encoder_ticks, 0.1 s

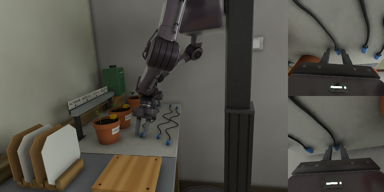R joints 17 28 -50 70 -25 -80 -29, 424 -289 816, 7 -54 -84, 99 12 0, 25. L joints 4 31 -55 89 -29 -85 -14, 296 209 815, 6 45 -89, -99 13 0, 37. Torso joints 933. Base. Camera -110 897 1165, 47 -86 -21, -88 -46 -8
2239,2363,1476,2847,1761,1136,1714,25,2091,2403,1420,3065,1720,1078,1887,37,933,0,0,2048

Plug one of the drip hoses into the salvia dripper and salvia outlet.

2240,2363,1475,2842,1761,1140,1714,25,2093,2403,1419,3062,1721,1082,1887,37,933,0,0,2048
